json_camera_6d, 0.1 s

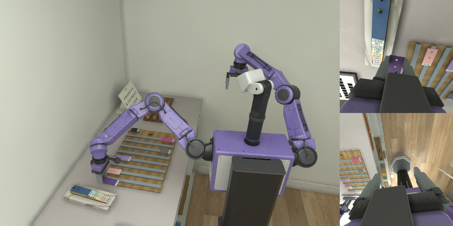R 378 -148 1601, -1 84 54, 100 6 -7, 94. L -345 332 1435, -4 84 55, 27 -52 81, 39. Base. Camera 1998, 1 -84 -54
{"right": {"position": [0.378, -0.148, 1.601], "rotation": [0.094, -0.533, 0.841, 0.996, 0.061, -0.072], "gripper": 0.094}, "left": {"position": [-0.345, 0.332, 1.435], "rotation": [-0.961, -0.185, 0.205, 0.272, -0.516, 0.812], "gripper": 0.039}, "base": [0.000, 0.000, 0.000]}

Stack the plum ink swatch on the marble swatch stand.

{"right": {"position": [0.377, -0.148, 1.601], "rotation": [0.094, -0.533, 0.841, 0.996, 0.059, -0.073], "gripper": 0.094}, "left": {"position": [-0.416, 0.340, 1.425], "rotation": [-0.952, -0.221, 0.211, 0.298, -0.514, 0.805], "gripper": 0.033}, "base": [0.000, 0.000, 0.000]}
